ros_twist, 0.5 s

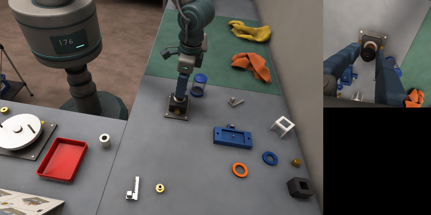R 638 269 901, 0 -1 -100, -72 69 0, 43. Camera 1029 -79 1390, -53 36 -77, 50 86 6

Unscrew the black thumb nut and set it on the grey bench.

twist: {linear: {x: 0.043, y: 0.006, z: 0.000}, angular: {x: 0.00, y: 0.00, z: -2.21}}
gripper: {position: 0.043}
